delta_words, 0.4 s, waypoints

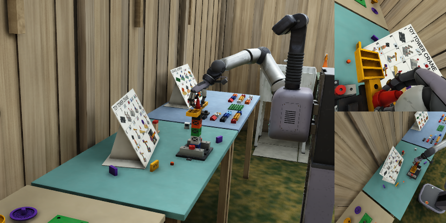R 159 413 1766, 0 100 0, -95 0 -30, 24, tips 11 21 105, 20 58 106, 5 57 106, -9 34 55. Base. Camera 651, 1 25 97, 100 -4 0

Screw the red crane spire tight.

R right 0 cw 33 close 19t505530488i498486495m500487494r500500497 B500500500
